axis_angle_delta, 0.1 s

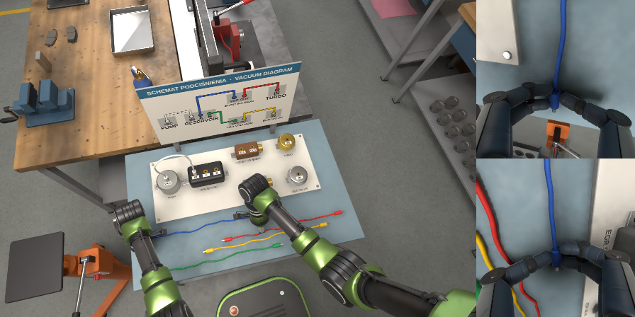R 463 -66 2, 15 -10 -98, 98 -10 16, 10, tips 0 -13 129, 12 14 130, -12 13 131. L 505 345 2, 16 7 -98, -98 11 -16, 10, tips 0 14 129, 12 -13 131, -12 -14 130. Base. Camera 255 85 1075, 39 -13 -91, -31 -95 0

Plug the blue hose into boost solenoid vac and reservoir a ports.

right position: 0.0 0.0 -0.1; rotation: -0.37 -0.91 -0.20 0.1; gripper: 0.5; thumb: 0.0 0.1 0.0; index: 0.0 -0.4 0.0; middle: 0.0 0.0 0.0
left position: 0.0 0.0 -0.1; gripper: 0.5; thumb: 0.0 -0.3 0.1; index: 0.0 0.4 0.0; middle: 0.0 0.4 0.0
base: 0.0 0.0 0.0
